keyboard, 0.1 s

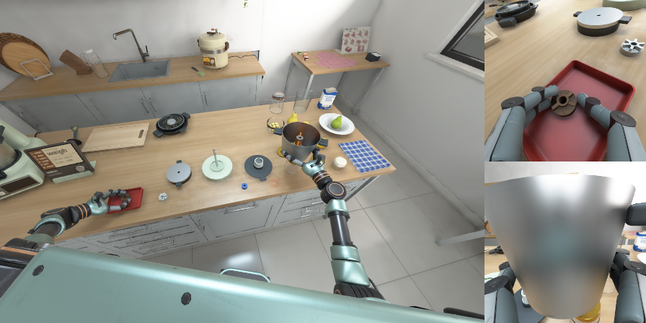R 255 536 491, -32 0 95, 95 0 32, 126, tips 0 -75 145, 12 69 147, -12 66 147. L -583 740 353, 40 62 68, 77 19 -61, 33, tips 0 26 145, 12 -18 145, -12 -30 147. Base. Head 8 52. Camera 763, 0 79 61, 100 0 0

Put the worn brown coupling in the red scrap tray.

R> x15 L> d1 r14 e1 z19 thumb 0 2 0 middle 0 2 0
